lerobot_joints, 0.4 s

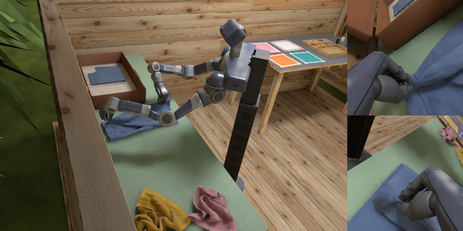R joints 3 63 -55 64 87 -106 -86, 428 36 80, 0 0 -100, -80 60 0, 0, tips 15 35 125, 21 50 126, 5 51 126, -13 47 122, -27 49 110. L joints 37 67 -39 37 74 -75 -62, 664 344 72, 7 -8 -99, -71 70 -11, 0, tips 16 -39 124, 22 -52 126, 4 -47 125, -13 -47 121, -28 -49 110. Torso joints 525. Base. Camera -79 1647 1165, 21 -79 -58, -95 -31 9
{"right_j1.pos": 3.0, "right_j2.pos": 62.8, "right_j3.pos": -55.2, "right_j4.pos": 64.2, "right_j5.pos": 87.5, "right_j6.pos": -105.8, "right_j7.pos": -86.0, "right_grip.pos": 0, "right_thumb_x.pos": 15.2, "right_thumb_y.pos": 35.4, "right_thumb_z.pos": 124.9, "right_index_x.pos": 21.1, "right_index_y.pos": 49.8, "right_index_z.pos": 125.5, "right_middle_x.pos": 4.7, "right_middle_y.pos": 51.2, "right_middle_z.pos": 125.6, "right_ring_x.pos": -12.8, "right_ring_y.pos": 47.3, "right_ring_z.pos": 122.0, "right_little_x.pos": -27.3, "right_little_y.pos": 49.1, "right_little_z.pos": 109.5, "left_j1.pos": 37.4, "left_j2.pos": 67.4, "left_j3.pos": -39.1, "left_j4.pos": 36.8, "left_j5.pos": 73.8, "left_j6.pos": -75.4, "left_j7.pos": -62.5, "left_grip.pos": 0, "left_thumb_x.pos": 16.1, "left_thumb_y.pos": -39.5, "left_thumb_z.pos": 124.3, "left_index_x.pos": 21.9, "left_index_y.pos": -52.3, "left_index_z.pos": 126.2, "left_middle_x.pos": 3.9, "left_middle_y.pos": -47.1, "left_middle_z.pos": 125.2, "left_ring_x.pos": -12.9, "left_ring_y.pos": -47.0, "left_ring_z.pos": 121.4, "left_little_x.pos": -28.1, "left_little_y.pos": -48.8, "left_little_z.pos": 109.6, "t1.pos": 525.0, "forward.pos": 0.0, "left.pos": 0.0, "turn_left.pos": 0.0}

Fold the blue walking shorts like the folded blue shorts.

{"right_j1.pos": 2.3, "right_j2.pos": 63.5, "right_j3.pos": -52.9, "right_j4.pos": 66.5, "right_j5.pos": 89.2, "right_j6.pos": -105.9, "right_j7.pos": -80.5, "right_grip.pos": 0, "right_thumb_x.pos": 21.6, "right_thumb_y.pos": 82.7, "right_thumb_z.pos": 96.3, "right_index_x.pos": 17.8, "right_index_y.pos": 22.3, "right_index_z.pos": 110.3, "right_middle_x.pos": 5.0, "right_middle_y.pos": 37.6, "right_middle_z.pos": 117.7, "right_ring_x.pos": -12.7, "right_ring_y.pos": 47.8, "right_ring_z.pos": 121.8, "right_little_x.pos": -27.2, "right_little_y.pos": 49.1, "right_little_z.pos": 109.5, "left_j1.pos": 38.1, "left_j2.pos": 69.3, "left_j3.pos": -40.0, "left_j4.pos": 38.6, "left_j5.pos": 72.1, "left_j6.pos": -77.9, "left_j7.pos": -58.9, "left_grip.pos": 0, "left_thumb_x.pos": 21.7, "left_thumb_y.pos": -83.4, "left_thumb_z.pos": 95.6, "left_index_x.pos": 17.7, "left_index_y.pos": -23.0, "left_index_z.pos": 110.2, "left_middle_x.pos": 5.4, "left_middle_y.pos": -33.8, "left_middle_z.pos": 117.0, "left_ring_x.pos": -12.8, "left_ring_y.pos": -46.9, "left_ring_z.pos": 121.4, "left_little_x.pos": -28.0, "left_little_y.pos": -48.8, "left_little_z.pos": 109.6, "t1.pos": 525.1, "forward.pos": 0.1, "left.pos": -0.1, "turn_left.pos": 0.0}
